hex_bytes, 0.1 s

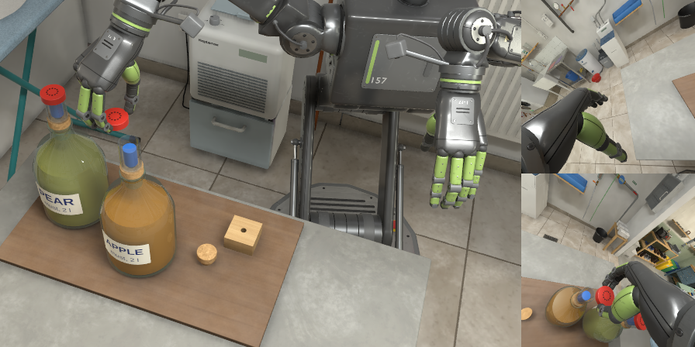R -180 671 705, 0 100 -1, -65 -1 -76, 35, tips 15 21 124, 24 70 125, 6 72 125, -10 43 55, -22 42 51. L 321 706 648, 0 100 0, 1 0 100, 96, tips 15 12 123, 21 -106 124, 4 -106 125, -13 -107 122, -28 -104 102. Camera 1033, 5 75 66, 100 -7 0

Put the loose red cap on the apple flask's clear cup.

84E7FD8428108747FECA5800800800800800800800800800800800800800800800800800800800800800000800800800800800800800800800800800800800800800
